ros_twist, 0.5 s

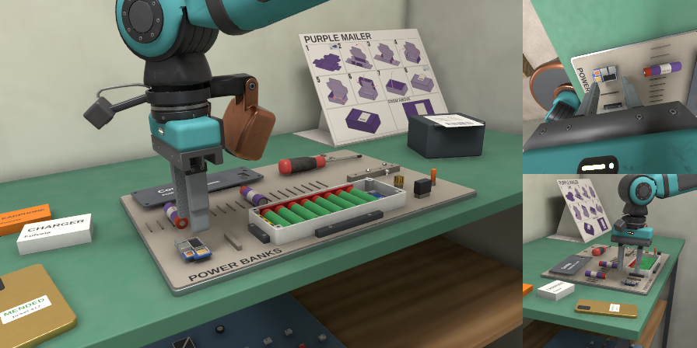R 457 281 910, 0 0 -100, 100 -2 0, 39. Camera 25 431 1106, 82 -47 -32, -51 -86 -5

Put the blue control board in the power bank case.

twist: {linear: {x: -0.001, y: 0.001, z: -0.010}, angular: {x: 0.00, y: 0.00, z: 0.00}}
gripper: {position: 0.039}
